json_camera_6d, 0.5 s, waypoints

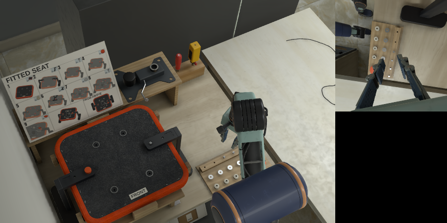R 254 121 1880, -5 55 83, -80 -52 30, 38. Base. Camera 1865, 3 -54 -84
{"arm": {"position": [0.254, 0.121, 1.880], "rotation": [-0.600, 0.652, -0.463, -0.799, -0.521, 0.300], "gripper": 0.038}, "base": [0.000, 0.000, 0.000]}

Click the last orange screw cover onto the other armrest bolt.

{"arm": {"position": [0.392, 0.144, 1.987], "rotation": [-0.492, 0.726, -0.481, -0.870, -0.429, 0.243], "gripper": 0.038}, "base": [0.000, 0.000, 0.000]}
